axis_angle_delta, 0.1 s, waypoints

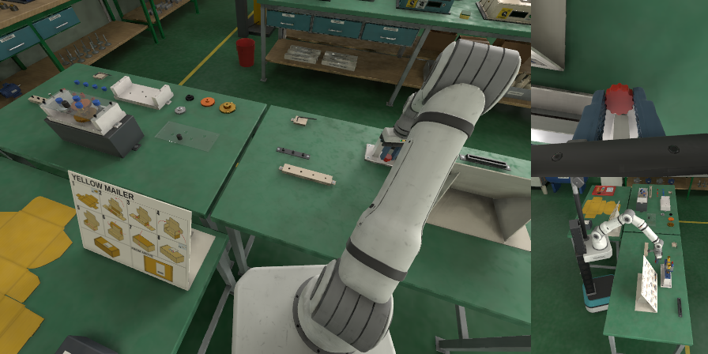R 565 -334 107, 1 -1 -100, 10 99 -1, 27. Base. Head -2 53. Camera -3 147 764, 60 -2 -80, -4 -100 0

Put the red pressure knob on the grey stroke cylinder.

position: 0.0 0.0 9.2; rotation: 0.02 0.03 1.00 22.3; gripper: 0.0
base: 0.1 0.0 0.0
head: 0.9 0.1
